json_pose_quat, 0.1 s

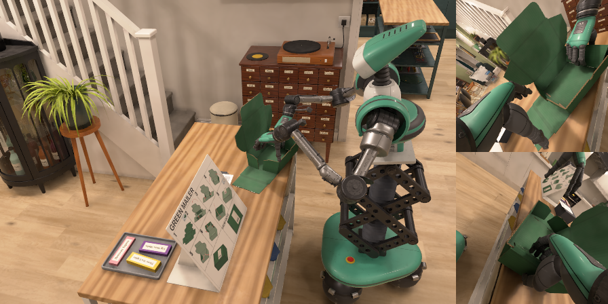R 462 -52 837, 1 4 -100, 28 96 4, 46, tips 15 18 124, 21 80 125, 4 79 125, -13 76 122, -27 77 109. L 492 224 954, 8 -6 -100, -80 59 -10, 96, tips 15 11 123, 21 -103 125, 4 -105 125, -12 -105 121, -28 -103 103. Base. Camera 247 1603 1884, 25 -80 -55, -96 -26 -6
{"right": {"position": [0.462, -0.052, 0.837], "rotation": [0.000, 0.141, 0.990, 0.018], "gripper": 0.046, "thumb": [0.015, 0.018, 0.124], "index": [0.021, 0.080, 0.125], "middle": [0.004, 0.079, 0.125], "ring": [-0.013, 0.076, 0.122], "little": [-0.027, 0.077, 0.109]}, "left": {"position": [0.492, 0.224, 0.954], "rotation": [0.023, -0.449, 0.892, -0.044], "gripper": 0.096, "thumb": [0.015, 0.011, 0.123], "index": [0.021, -0.103, 0.125], "middle": [0.004, -0.105, 0.125], "ring": [-0.012, -0.105, 0.121], "little": [-0.028, -0.103, 0.103]}, "base": [0.000, 0.000, 0.000]}

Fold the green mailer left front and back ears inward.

{"right": {"position": [0.463, -0.052, 0.838], "rotation": [0.005, 0.154, 0.987, 0.044], "gripper": 0.041, "thumb": [0.015, 0.019, 0.125], "index": [0.021, 0.076, 0.125], "middle": [0.004, 0.075, 0.125], "ring": [-0.013, 0.075, 0.122], "little": [-0.027, 0.073, 0.109]}, "left": {"gripper": 0.095, "thumb": [0.015, 0.011, 0.124], "index": [0.021, -0.104, 0.125], "middle": [0.004, -0.104, 0.126], "ring": [-0.012, -0.104, 0.121], "little": [-0.028, -0.103, 0.102]}}
